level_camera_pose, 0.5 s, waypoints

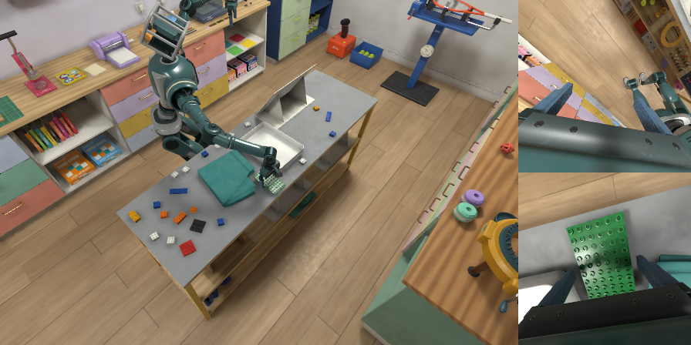R 66 1278 925, 2 100 0, -68 1 -74, 110. L -165 913 1960, -1 100 -1, -15 -1 -99, 110. Base. Camera 2114, 1 80 60, 100 -1 0
R516819481502600500432501426110 L459728740499600499485499401110 B500500500

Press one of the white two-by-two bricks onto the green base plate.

R511808500503600501428502431110
